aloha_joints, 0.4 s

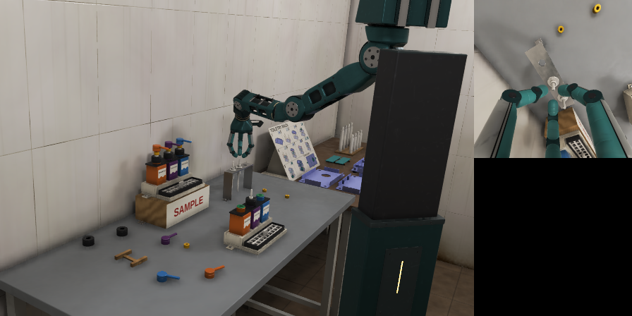R joints -32 48 46 -30 -67 -129, 609 269 176, 0 0 -100, -97 24 0, 20, tips 0 -18 153, 16 9 152, -16 9 152. Torso joints 836. Base. Camera -1226 788 702, 93 -26 -28, -25 -97 6
[-0.556, 0.844, 0.808, -0.523, -1.176, -2.257, 0.14, 0.000, -0.018, 0.153, 0.016, 0.009, 0.152, -0.016, 0.009, 0.152, 0.836, 0.000, 0.000, 0.000]

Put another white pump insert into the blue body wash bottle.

[-0.565, 0.884, 0.663, -0.591, -1.146, -2.094, 0.14, 0.000, -0.018, 0.152, 0.016, 0.009, 0.152, -0.016, 0.009, 0.152, 0.836, 0.000, 0.000, 0.000]
